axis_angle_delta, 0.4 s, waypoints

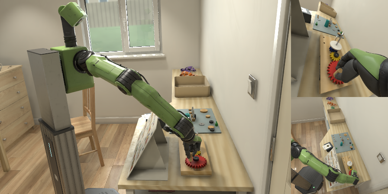R 273 -653 94, -1 6 -100, 98 20 0, 9, tips 14 36 124, 23 60 125, 5 61 125, -10 43 56. Base. Camera -492 -1329 737, 58 75 -32, 77 -63 -6

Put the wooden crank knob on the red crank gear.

position: 0.0 0.0 -0.8; rotation: 0.00 0.00 -1.00 4.0; gripper: 0.0; thumb: 0.2 1.5 -0.5; index: -0.1 -0.7 -0.2; middle: 0.0 -0.9 -0.4; ring: 0.0 0.0 0.0
base: 0.0 0.0 -0.1
